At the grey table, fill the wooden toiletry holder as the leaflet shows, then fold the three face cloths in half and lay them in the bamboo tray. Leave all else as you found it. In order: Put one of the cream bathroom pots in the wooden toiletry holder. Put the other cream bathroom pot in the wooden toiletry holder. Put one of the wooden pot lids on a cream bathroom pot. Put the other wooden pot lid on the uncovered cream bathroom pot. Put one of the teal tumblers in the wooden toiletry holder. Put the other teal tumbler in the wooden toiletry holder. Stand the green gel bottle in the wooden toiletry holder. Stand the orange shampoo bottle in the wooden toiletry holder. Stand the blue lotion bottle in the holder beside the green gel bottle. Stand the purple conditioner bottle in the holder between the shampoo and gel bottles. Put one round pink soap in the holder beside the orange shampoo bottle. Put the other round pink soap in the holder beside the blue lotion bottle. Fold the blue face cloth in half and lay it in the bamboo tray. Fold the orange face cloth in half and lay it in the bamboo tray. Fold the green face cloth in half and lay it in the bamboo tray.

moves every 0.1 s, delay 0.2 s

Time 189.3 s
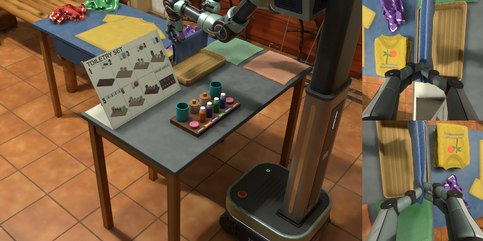C537 R534736758466594493428479566001t500491643i512508645m488509645e617684713 L500736721505594534572520434000t500507643i512497643m488490646e552683643

hold
hold
hold
hold
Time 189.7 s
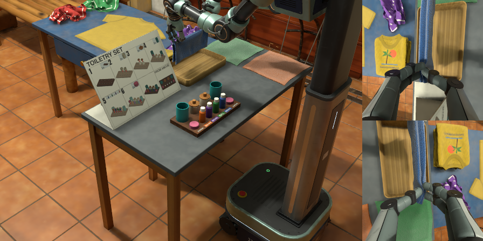C537 R534736758466594493428479566001t500491643i512508645m488509645e617684713 L500736721505594534572520434000t500507643i512497643m488490646e553683643

hold
hold
hold
hold
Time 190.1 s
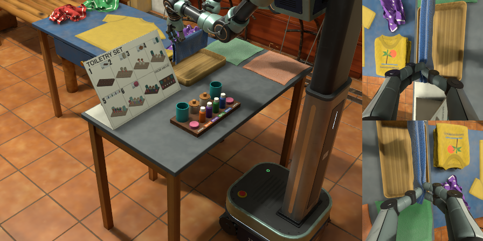C537 R534736758466594493428479566001t500491643i512508645m488509645e617684713 L500736721505594534572520434000t500507643i512497643m488490646e553683643

L500499499
R500500500 L499500500
R498502502501500501500 L498501501501500501500
R497503503502500501500 L497503502501500502500
R496503503502500501500 L496504502501500503500
